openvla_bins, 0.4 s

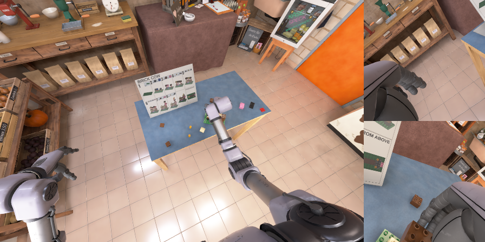R 221 -86 842, 0 46 89, 23 -86 45, 26, tips 15 25 124, 22 66 126, 5 66 125, -12 42 56, -28 39 51. L -456 180 510, 0 47 88, 39 81 -43, 96, tips 15 12 123, 26 -105 124, 5 -106 125, -16 -106 122, -40 -102 103. Base. Head -23 62. Camera 842, 0 -47 -88

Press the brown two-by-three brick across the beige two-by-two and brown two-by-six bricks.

126 142 156 128 128 129 29 128 128 128 128 128 128 128 128 128 128 128 128 128 128 128 128 128 128 128 128 128 255 128 128 128 128 128 128 128 128 128 128 128 128 128 128 128 128 128 128 128 128
